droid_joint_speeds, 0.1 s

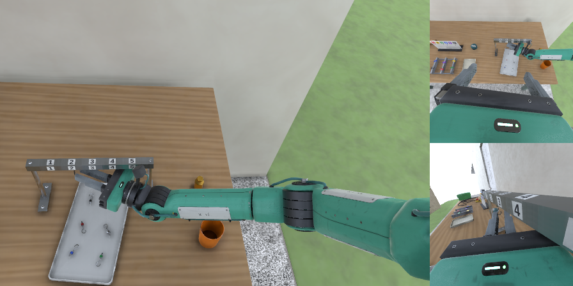R joints 27 27 -48 59 -124 -29 -13, 765 -251 119, 96 26 9, 26 -97 1, 14. L joints 46 34 -34 125 -121 80 2, 566 87 458, 49 -60 -63, -83 -54 -14, 110. Torso joints 837. Camera 327 65 902, 21 -61 -77, -85 -50 16

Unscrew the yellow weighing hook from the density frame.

[0.07, -0.05, -0.03, -0.09, -0.01, 0.00, 0.02, 0.87, 0.00, 0.00, 0.00, 0.00, 0.00, 0.00, 0.00, 0.00, 0.000]
